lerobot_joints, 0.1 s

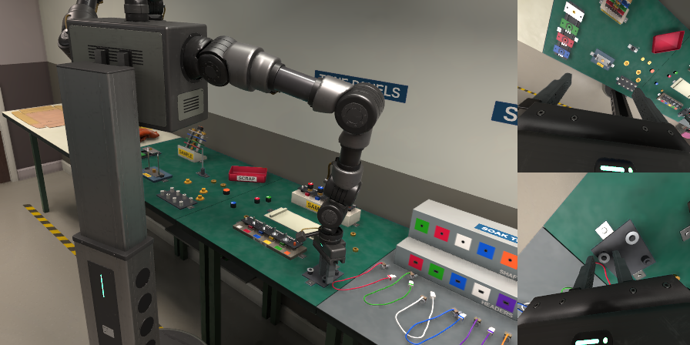R joints 23 82 -104 98 -10 -14 -43, 131 -582 27, 0 0 -100, 68 73 0, 33. L joints 131 35 -133 83 -78 35 130, 564 386 521, 0 0 -100, 0 -100 0, 110. Torso joints 931. Base. Camera -901 -885 778, 82 43 -38, 47 -88 3
{"right_j1.pos": 23.3, "right_j2.pos": 82.4, "right_j3.pos": -103.8, "right_j4.pos": 97.5, "right_j5.pos": -10.0, "right_j6.pos": -14.4, "right_j7.pos": -42.8, "right_grip.pos": 30, "left_j1.pos": 131.4, "left_j2.pos": 34.6, "left_j3.pos": -133.0, "left_j4.pos": 83.4, "left_j5.pos": -77.9, "left_j6.pos": 34.6, "left_j7.pos": 129.7, "left_grip.pos": 100, "t1.pos": 931.3, "forward.pos": 0.0, "left.pos": 0.0, "turn_left.pos": 0.0}

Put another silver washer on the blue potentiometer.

{"right_j1.pos": 23.3, "right_j2.pos": 82.3, "right_j3.pos": -103.8, "right_j4.pos": 97.5, "right_j5.pos": -10.0, "right_j6.pos": -14.4, "right_j7.pos": -42.8, "right_grip.pos": 0, "left_j1.pos": 131.4, "left_j2.pos": 34.6, "left_j3.pos": -133.0, "left_j4.pos": 83.4, "left_j5.pos": -77.9, "left_j6.pos": 34.6, "left_j7.pos": 129.7, "left_grip.pos": 100, "t1.pos": 931.3, "forward.pos": -0.1, "left.pos": 0.0, "turn_left.pos": 0.0}
